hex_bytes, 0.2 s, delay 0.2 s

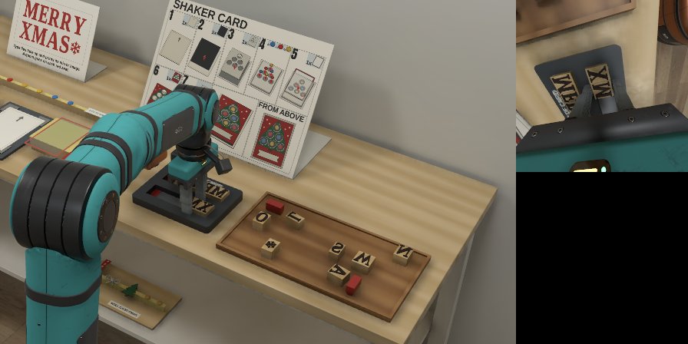R -85 1093 1369, 0 100 0, -51 0 -86, 38. Camera 1923, 2 59 80, 100 -4 0

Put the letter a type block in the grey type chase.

84780D71B7FB802856A7F
